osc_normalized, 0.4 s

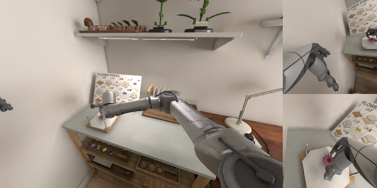R 756 -30 45, 0 22 -98, 100 0 0, 28, tips 14 19 123, 17 79 124, 7 48 72, -11 45 63. L 602 300 306, 0 0 -100, -100 0 0, 104, tips 9 10 133, 25 -112 135, 6 -113 135, -11 -113 131. Base. Head -27 30. Camera 137 -39 558, 77 -39 -51, -45 -89 0

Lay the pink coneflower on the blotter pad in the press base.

[0.003, -0.001, 0.029, 0.000, 0.000, 0.000, 0.75, 0.000, 0.000, 0.000, 0.000, 0.000, 0.000, 0.000, 0.000, -0.011, 0.000, 0.000, 0.000, 0.000, 0.000, 0.000, 0.000, 0.000, 0.000, -1.00, 0.000, 0.000, 0.000, 0.000, 0.000, 0.000, 0.000, 0.000, 0.000, 0.000, 0.000, 0.000, 0.000, 0.000, 0.000, 0.000, 0.000]
